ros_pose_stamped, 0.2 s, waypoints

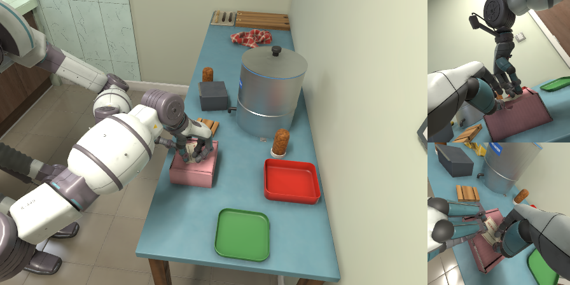R 798 -38 89, -11 -7 -99, 81 57 -13, 14, tips 22 41 153, 30 75 155, 6 75 155. L 744 13 96, 81 -10 -57, -58 -4 -82, 15, tips 21 -41 153, 30 -76 155, 6 -76 155. Base. Camera 915 -686 759, -6 73 -68, 99 11 4
right_pose: {position: {x: 0.7975, y: -0.0376, z: 0.0889}, orientation: {x: -0.460, y: -0.886, z: 0.056, w: 0.032}}
right_gripper: {position: 0.0139}
right_thumb: {thumb_x: 0.0215, thumb_y: 0.0410, thumb_z: 0.1530}
right_index: {index_x: 0.0298, index_y: 0.0753, index_z: 0.1553}
right_middle: {middle_x: 0.0058, middle_y: 0.0752, middle_z: 0.1545}
left_pose: {position: {x: 0.7435, y: 0.0129, z: 0.0960}, orientation: {x: -0.623, y: 0.631, z: -0.361, w: 0.289}}
left_gripper: {position: 0.0147}
left_thumb: {thumb_x: 0.0212, thumb_y: -0.0409, thumb_z: 0.1533}
left_index: {index_x: 0.0299, index_y: -0.0757, index_z: 0.1546}
left_middle: {middle_x: 0.0059, middle_y: -0.0763, middle_z: 0.1546}
base: {forward: 0.0000, left: 0.0000, turn_left: 0.000}

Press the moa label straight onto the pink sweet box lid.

right_pose: {position: {x: 0.7977, y: -0.0396, z: 0.0808}, orientation: {x: -0.460, y: -0.885, z: 0.063, w: 0.032}}
right_gripper: {position: 0.0163}
right_thumb: {thumb_x: 0.0216, thumb_y: 0.0409, thumb_z: 0.1530}
right_index: {index_x: 0.0298, index_y: 0.0796, index_z: 0.1563}
right_middle: {middle_x: 0.0058, middle_y: 0.0750, middle_z: 0.1544}
left_pose: {position: {x: 0.7466, y: 0.0134, z: 0.0939}, orientation: {x: -0.623, y: 0.631, z: -0.361, w: 0.289}}
left_gripper: {position: 0.0163}
left_thumb: {thumb_x: 0.0211, thumb_y: -0.0389, thumb_z: 0.1533}
left_index: {index_x: 0.0292, index_y: -0.0758, index_z: 0.1548}
left_middle: {middle_x: 0.0054, middle_y: -0.0770, middle_z: 0.1542}
base: {forward: -0.0001, left: 0.0000, turn_left: 0.000}
